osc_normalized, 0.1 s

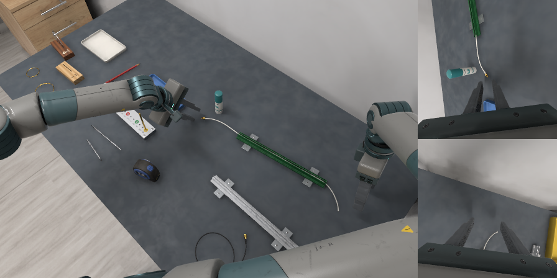R 278 -774 58, -30 -5 -95, -66 73 17, 76. L 647 -363 38, 28 -47 -84, -58 61 -54, 26. Camera 46 -344 848, 52 -6 -85, -17 -99 -4

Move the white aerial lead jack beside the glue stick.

[0.042, 0.031, 0.089, 0.000, 0.000, 0.000, -0.19, -0.041, 0.031, 0.118, -0.001, -0.003, 0.000, 0.60]
